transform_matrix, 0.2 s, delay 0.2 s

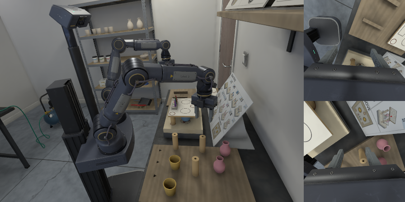R 551 -242 167, -1 0 -100, 66 -75 0, 60. L 489 255 236, -1 -10 -99, 100 -4 0, 90. Base. Camera 249 -915 644, 7 89 -45, 98 -14 -12
right matrix: 0.747 0.665 -0.006 0.551 0.665 -0.747 -0.004 -0.242 -0.007 -0.001 -1.000 0.167; gripper: 0.060
left matrix: 0.038 0.999 -0.006 0.489 0.994 -0.038 -0.101 0.255 -0.102 -0.002 -0.995 0.236; gripper: 0.090
base: 0.000 0.000 0.000

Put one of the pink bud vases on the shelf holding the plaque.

right matrix: 0.878 0.478 -0.002 0.593 0.478 -0.878 -0.001 -0.331 -0.002 0.000 -1.000 0.130
left matrix: 0.038 0.999 -0.007 0.489 0.994 -0.038 -0.101 0.255 -0.101 -0.003 -0.995 0.237
